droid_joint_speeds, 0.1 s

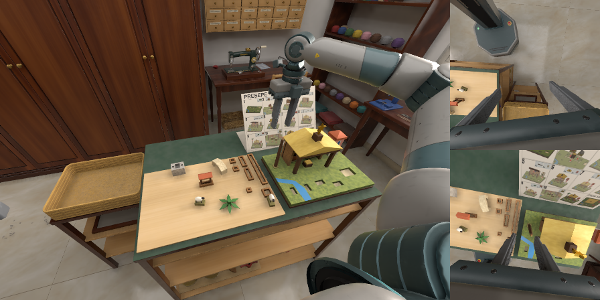R joints 110 70 -100 100 -82 97 40, 546 -491 1067, -1 1 -100, -18 -98 -1, 48. L joints 114 61 -88 122 -68 103 -116, 462 317 1150, 0 0 -100, 0 100 0, 128. Torso joints 713. Base. Head -27 41. Camera 129 -39 1445, 67 -34 -66, -45 -89 0

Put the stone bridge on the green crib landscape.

[0.04, -0.30, 0.11, -0.09, 0.12, 0.09, 0.04, 0.63, 0.00, 0.00, 0.00, 0.00, 0.00, 0.00, 0.00, 0.00, 0.000, 0.000, 0.000, 0.00, 0.00, 0.00]
